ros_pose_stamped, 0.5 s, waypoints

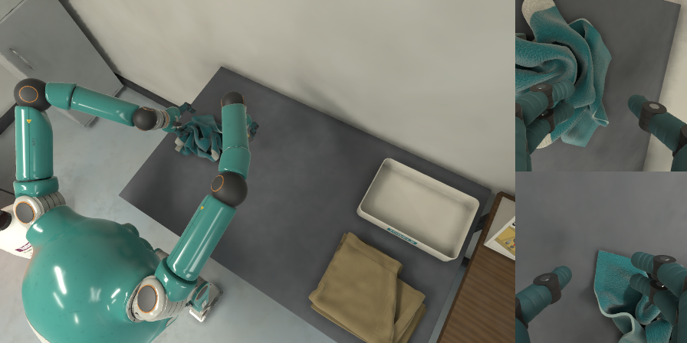R 640 -90 108, 0 0 -100, -91 41 0, 55, tips 0 -37 146, 12 35 146, -12 35 147. L 597 124 139, 56 -1 -83, 83 -2 56, 50, tips 0 34 145, 12 -33 147, -12 -33 146. Base. Camera 236 -533 1170, 28 29 -92, 53 -84 -10
right_pose: {position: {x: 0.6401, y: -0.0902, z: 0.1075}, orientation: {x: 0.545, y: -0.838, z: 0.000, w: 0.001}}
right_gripper: {position: 0.0547}
right_thumb: {thumb_x: 0.0000, thumb_y: -0.0365, thumb_z: 0.1456}
right_index: {index_x: 0.0115, index_y: 0.0355, index_z: 0.1464}
right_middle: {middle_x: -0.0115, middle_y: 0.0350, middle_z: 0.1465}
left_pose: {position: {x: 0.5975, y: 0.1241, z: 0.1393}, orientation: {x: 0.684, y: 0.668, z: 0.207, w: 0.210}}
left_gripper: {position: 0.0498}
left_thumb: {thumb_x: 0.0000, thumb_y: 0.0340, thumb_z: 0.1453}
left_index: {index_x: 0.0115, index_y: -0.0326, index_z: 0.1467}
left_middle: {middle_x: -0.0115, middle_y: -0.0332, middle_z: 0.1463}
base: {forward: 0.0000, left: 0.0000, turn_left: 0.000}

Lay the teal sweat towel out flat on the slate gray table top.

right_pose: {position: {x: 0.6401, y: -0.0901, z: 0.1075}, orientation: {x: 0.545, y: -0.838, z: 0.000, w: 0.001}}
right_gripper: {position: 0.0550}
right_index: {index_x: 0.0115, index_y: 0.0359, index_z: 0.1465}
right_middle: {middle_x: -0.0115, middle_y: 0.0354, middle_z: 0.1466}
left_pose: {position: {x: 0.6439, y: 0.1622, z: 0.1393}, orientation: {x: 0.708, y: 0.706, z: -0.004, w: -0.003}}
left_gripper: {position: 0.0496}
left_thumb: {thumb_x: 0.0000, thumb_y: 0.0341, thumb_z: 0.1453}
left_index: {index_x: 0.0115, index_y: -0.0325, index_z: 0.1466}
left_middle: {middle_x: -0.0115, middle_y: -0.0333, middle_z: 0.1462}
